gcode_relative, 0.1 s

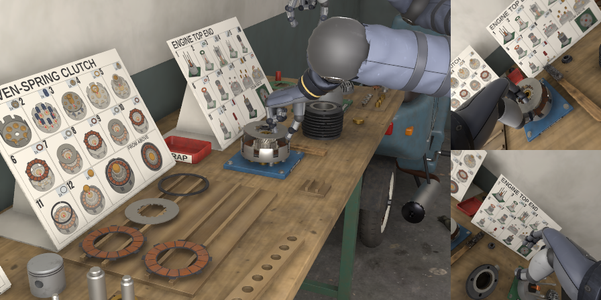R 552 -247 293, 0 0 -100, 100 -3 0, 54, tips 15 12 125, 24 81 126, 6 82 125, -10 40 66, -22 39 59. L 538 27 87, 13 -7 -99, -97 19 -14, 11, tips 15 -28 124, 16 -62 125, 7 -45 62, -10 -43 56, -22 -42 51. Base. Camera 221 1205 532, 33 -87 -37, -93 -36 0

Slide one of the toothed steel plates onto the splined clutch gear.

T2 G91 G1 X0.0 Y0.0 Z0.0 A0.0 B0.0 C0.0 S13.3
T2 M100 (thumb) 0.2 1.5 0.1
T2 M100 (index) 0.0 -1.7 0.2
